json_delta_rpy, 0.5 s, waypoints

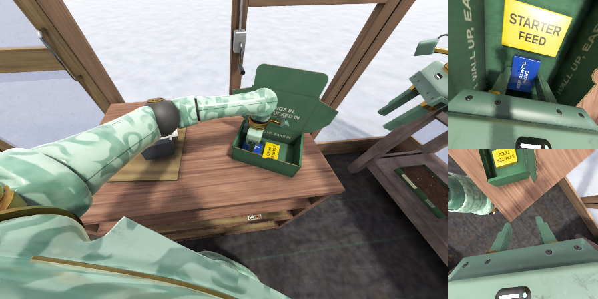R 609 -259 241, -1 26 -97, 100 2 0, 50. L 566 60 25, 0 0 -100, -100 -1 0, 49. Base. Camera 171 27 501, 56 22 -80, 37 -93 0

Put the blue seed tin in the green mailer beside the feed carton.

{"right": {"position": {"x": -0.3, "y": 0.1, "z": 0.2}}, "left": {"position": {"x": -0.2, "y": 0.2, "z": -6.8}, "rotation": {"roll": 0.0, "pitch": -0.2, "yaw": 0.0}, "grip": 0.74}, "base": {"forward": -0.1, "left": 0.0, "turn_left": 0.0}}
